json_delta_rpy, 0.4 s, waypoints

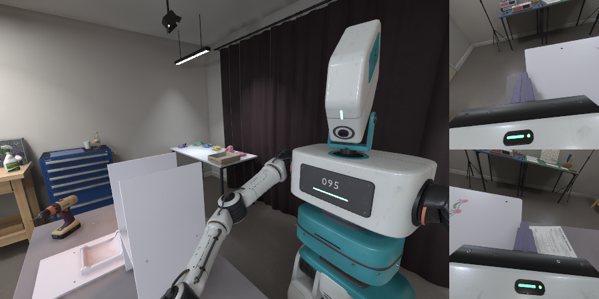R 808 -35 179, 87 2 -49, 6 -100 6, 0. L 757 396 181, 85 15 -50, 14 -99 -5, 0. Base. Camera 654 275 703, -50 -84 -22, -86 51 -3

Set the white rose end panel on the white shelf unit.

{"right": {"position": {"x": -7.8, "y": 35.2, "z": 17.9}, "rotation": {"roll": 3.5, "pitch": -0.9, "yaw": 4.5}}, "left": {"position": {"x": 3.3, "y": -27.3, "z": 15.8}, "rotation": {"roll": -2.5, "pitch": -1.4, "yaw": -3.0}}, "base": {"forward": -0.4, "left": 0.1, "turn_left": 0.0}}
